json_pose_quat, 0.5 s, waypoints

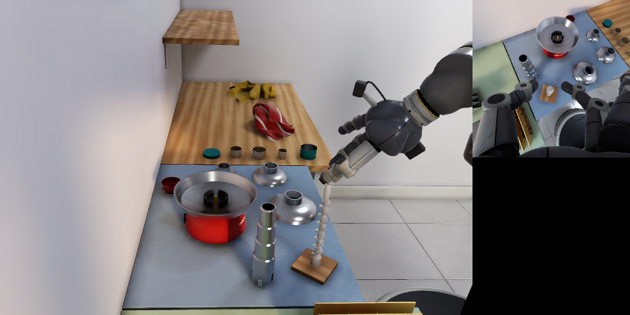R 562 153 265, 57 -30 -76, -46 -89 1, 43, tips 0 -37 176, 30 123 158, 0 29 177, -30 123 158. Base. Camera 783 826 628, -3 -89 -46, -100 2 4
{"arm": {"position": [0.562, 0.153, 0.265], "rotation": [0.084, 0.913, -0.222, 0.332], "gripper": 0.043, "thumb": [0.000, -0.037, 0.176], "index": [0.030, 0.123, 0.158], "middle": [0.000, 0.029, 0.177], "ring": [-0.030, 0.123, 0.158]}, "base": [0.000, 0.000, 0.000]}

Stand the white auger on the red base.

{"arm": {"position": [0.564, 0.152, 0.195], "rotation": [0.079, 0.913, -0.225, 0.333], "gripper": 0.024, "thumb": [0.000, -0.025, 0.174], "index": [0.030, 0.119, 0.161], "middle": [0.000, 0.015, 0.174], "ring": [-0.030, 0.119, 0.161]}}
